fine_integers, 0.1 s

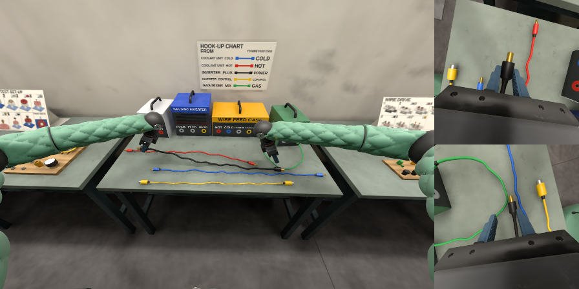R 727 -284 891, 0 -50 -87, -100 1 -1, 42. L 745 441 911, 0 50 -87, 100 -1 0, 25. Base. Head 3 40. Camera 149 5 1472, 76 4 -65, 5 -100 0
72710,-28409,89097,19134,-19448,5158,4245,74456,44076,91067,-19387,-19192,-5101,2464,0,0,0,505,7032

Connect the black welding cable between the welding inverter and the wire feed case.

72885,-25671,87714,19045,-19496,5141,4245,74642,48075,92329,-19532,-19134,-5162,0,-1,1,-3,502,7032
